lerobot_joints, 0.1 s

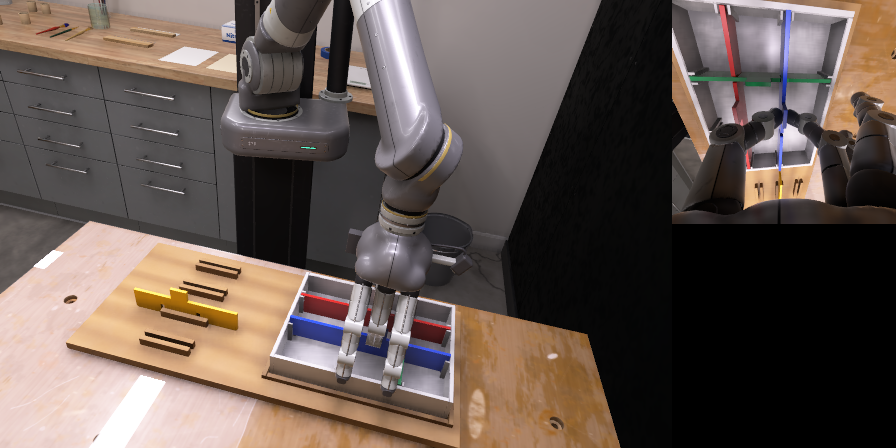R joints -29 36 -10 92 -14 54 21, 646 204 944, 13 -5 -99, 96 -25 14, 0, tips 0 -12 175, 30 95 176, 0 9 177, -30 95 176. Torso joints 755. Camera 1107 81 1455, -81 8 -58, 3 100 9
{"j1.pos": -28.6, "j2.pos": 36.3, "j3.pos": -9.7, "j4.pos": 92.2, "j5.pos": -13.6, "j6.pos": 53.7, "j7.pos": 21.3, "grip.pos": 0, "thumb_x.pos": 0.0, "thumb_y.pos": -12.2, "thumb_z.pos": 174.6, "index_x.pos": 30.3, "index_y.pos": 95.3, "index_z.pos": 176.3, "middle_x.pos": 0.0, "middle_y.pos": 8.9, "middle_z.pos": 177.4, "ring_x.pos": -30.3, "ring_y.pos": 94.7, "ring_z.pos": 175.9, "t1.pos": 754.8}

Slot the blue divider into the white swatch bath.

{"j1.pos": -28.6, "j2.pos": 36.7, "j3.pos": -9.6, "j4.pos": 92.4, "j5.pos": -13.4, "j6.pos": 53.0, "j7.pos": 21.5, "grip.pos": 0, "thumb_x.pos": 0.0, "thumb_y.pos": 12.7, "thumb_z.pos": 161.6, "index_x.pos": 30.3, "index_y.pos": 95.3, "index_z.pos": 176.4, "middle_x.pos": 0.0, "middle_y.pos": -29.4, "middle_z.pos": 152.1, "ring_x.pos": -30.3, "ring_y.pos": 94.9, "ring_z.pos": 175.6, "t1.pos": 754.9}
